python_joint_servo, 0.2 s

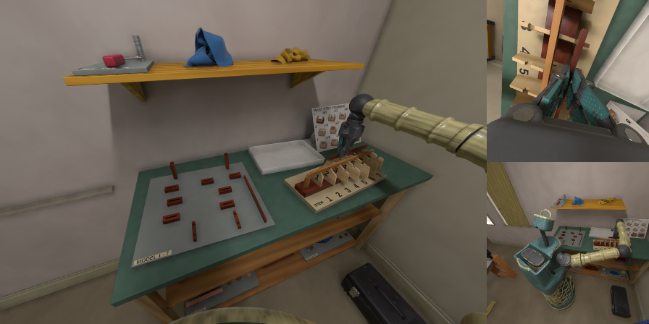R joints 109 55 73 79 -79 -92 -94, 837 -479 1052, -1 0 -100, 89 45 -1, 7. Torso joints 618. Base. Head 1 36. Camera 138 1 1483, 81 2 -58, 2 -100 0
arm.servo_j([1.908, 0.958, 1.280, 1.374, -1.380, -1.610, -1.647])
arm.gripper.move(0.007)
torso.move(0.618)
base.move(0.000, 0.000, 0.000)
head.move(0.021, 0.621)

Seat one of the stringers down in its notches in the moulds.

arm.servo_j([1.908, 0.964, 1.280, 1.384, -1.384, -1.601, -1.652])
arm.gripper.move(0.000)
head.move(0.020, 0.621)
